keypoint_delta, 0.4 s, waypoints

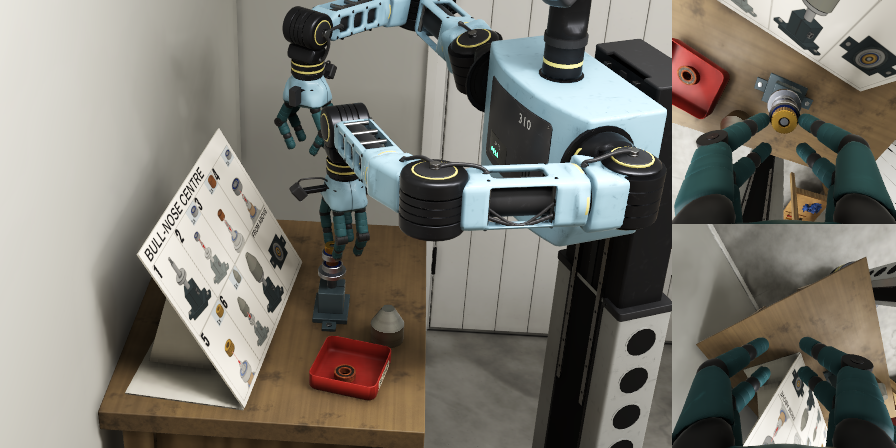R -37 907 1805, 0 100 0, 87 0 -50, 31, tips 18 -23 131, 19 24 131, -19 24 131, -19 -24 131. L 29 973 1555, 0 100 0, -30 0 95, 29, tips 18 23 131, 19 -23 131, -19 -22 131, -19 22 131. Base. Camera 1108, 1 52 86, 100 -2 0

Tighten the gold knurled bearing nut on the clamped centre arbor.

R500500500t500500500i500500500m500501499r500500500 L486500513461500463537501540i500500500m500500500r500500500 B500500500
